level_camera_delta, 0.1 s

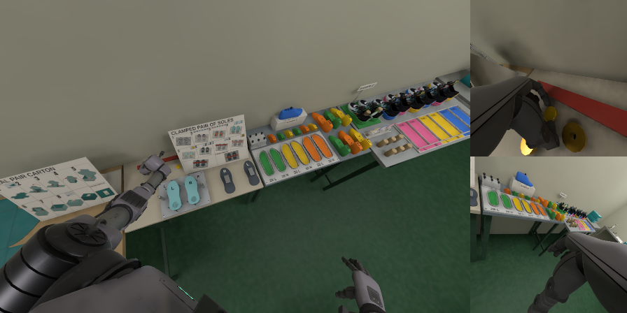R 388 698 -143, 0 100 0, 53 0 85, 96, tips 15 -12 123, 26 105 124, 5 106 125, -16 106 122, -40 102 103. L -524 948 367, 0 100 0, 98 0 -19, 16, tips 16 -25 108, 23 -68 109, 5 -43 74, -11 -40 66, -27 -38 60. Base. Head 32 64. Camera 949, 0 90 44, 100 0 0

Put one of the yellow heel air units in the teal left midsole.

R500500500 L500500500500500500497t500499500i500505500m500500500r500500500l500500500 B500500500
